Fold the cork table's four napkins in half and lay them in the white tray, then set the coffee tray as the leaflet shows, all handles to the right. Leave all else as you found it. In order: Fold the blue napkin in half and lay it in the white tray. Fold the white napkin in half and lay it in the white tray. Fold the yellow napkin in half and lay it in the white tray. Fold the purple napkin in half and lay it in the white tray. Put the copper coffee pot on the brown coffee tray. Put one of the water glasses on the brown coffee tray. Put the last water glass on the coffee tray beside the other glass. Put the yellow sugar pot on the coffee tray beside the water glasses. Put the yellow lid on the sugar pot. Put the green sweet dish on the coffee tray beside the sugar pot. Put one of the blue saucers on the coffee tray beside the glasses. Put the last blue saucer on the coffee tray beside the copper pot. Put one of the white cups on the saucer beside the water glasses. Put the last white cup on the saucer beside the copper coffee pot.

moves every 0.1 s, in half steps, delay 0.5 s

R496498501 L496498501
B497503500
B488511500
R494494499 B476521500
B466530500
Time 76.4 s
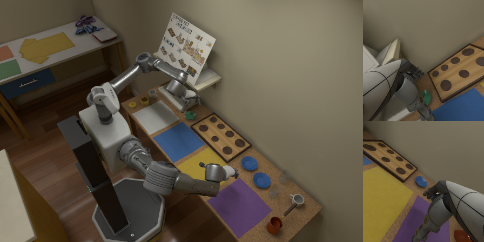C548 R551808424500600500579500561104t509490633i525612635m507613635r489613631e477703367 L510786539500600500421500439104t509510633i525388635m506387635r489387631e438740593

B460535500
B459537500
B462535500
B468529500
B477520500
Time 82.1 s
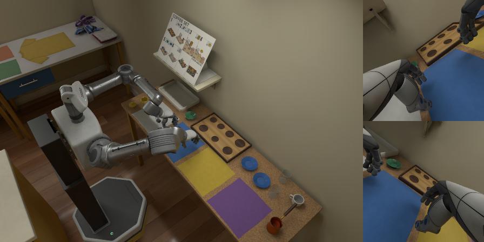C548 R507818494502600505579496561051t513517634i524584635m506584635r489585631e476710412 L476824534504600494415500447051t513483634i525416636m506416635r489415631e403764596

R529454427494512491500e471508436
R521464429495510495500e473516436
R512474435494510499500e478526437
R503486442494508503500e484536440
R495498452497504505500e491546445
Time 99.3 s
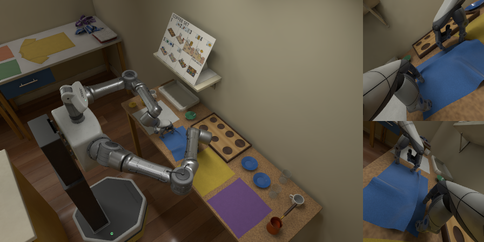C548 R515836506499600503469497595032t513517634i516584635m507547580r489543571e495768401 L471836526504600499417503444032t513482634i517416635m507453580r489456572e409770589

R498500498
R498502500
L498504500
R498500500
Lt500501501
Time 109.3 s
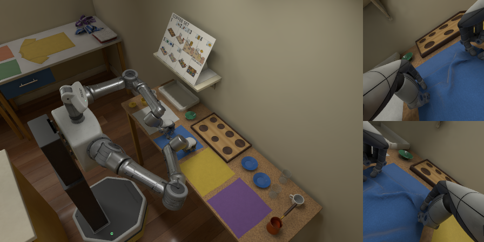C548 R505838496495600506571500571000t517538631i518558632m507547574r489543567e487775387 L475838528505600496424501435002t516466632i519442632m507453575r489457566e410768587

Rt499496502m500500502r500501501 Lt499503501m500500501r500499501
Rt499495502i499504502m500499504r500500503 L498504500i499498501m500500503r500500503
Rm500499504r500499504 Lt499503501i499497501m500501504r500501504
Rt499496501r500499504 Lm500500502
Rt498492502i499507502m500500502 Lt498507502i499492502m500500502r500501502
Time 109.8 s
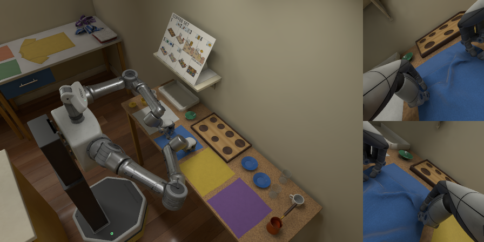C548 R504838496495600506571499571000t517538632i518557633m507548570r489544562e487775387 L475838528505600496424501435000t516463632i518442633m507453570r489455562e410768587

Rt496478503i498524504m500500502r500500503 Lt496521503i498476504m500500502r500501503
R498504500t494465502i497540502m500499504r500499504 Lt495531502i498462503m500500502r500501505
R498504498t494464500i498537501 Lt494536500i498460500m500500502
Rt495468497i500537496m500500502 L498508500t495533498i500461497m500500502
Rt496474496i501522496m500501502 Lt496528496i501469495m500500504
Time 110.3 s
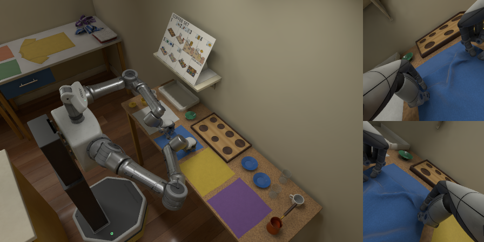C548 R505838496495600506571499571000t517538633i518559634m507547574r489544567e487775387 L475838528505600496424501435000t516464633i518441634m507453574r489456566e410768587

R498508498t497477496i501506499 Lt496530495i501468494
R495506497t498484496i500496501 Lt497523495i500497499
Li499509502
Rt500501500i500493502 L496498499t499504499i499511503
Rt501512504i500491502 Lt501494502i500509502
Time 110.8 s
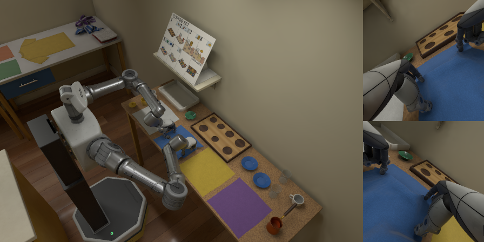C548 R505838497495600506571499571055t511504634i516605635m507546579r489543571e487775387 L475837528505600496424501435049t512492635i516401636m507453577r489457571e410767587

Rt501518504i500487502m500500497r500501498 L498502500t501483504i500511502m500500499r500500499
Rt501518504i500486502r500500497 Lt501478504i500514502m500500496r500500497
Rt501516503i501488502m500500496r500500497 L498504500t501492502i500503501m500500501r500500501
Rt500511502i500493501m500500497r500500497 Lt500491502i500505501m500500501r500500501
Rt500507500i500497500m500500497r500500497 Lt500490502i500507501m500500498r500499498
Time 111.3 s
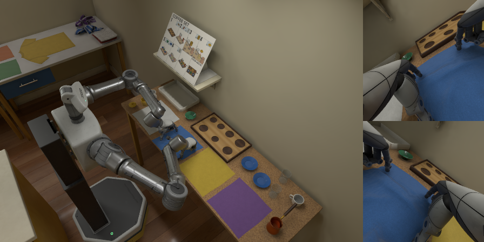C548 R505838496495600506571499571074t509487631i516608635m507547580r489543571e487776387 L475838528505600496424501435078t508516630i516392634m507453580r489457571e410768587

Rt500507500i501496500m500500497r500500497 L498504502t500492501i500505500r500500497
R498504500t500508500m500500497r500501497 Lt500493501i500504500m500500497r500500497
R498502500t500506501m500500497r500501497 Lt500493501m500500497r500499497
Rt500504500i500498500m500501498r500501498 Lt500494501i500502500
Rt500502500i500499500m500501500r500501500 Lt500495501i500501500m500500499r500499499
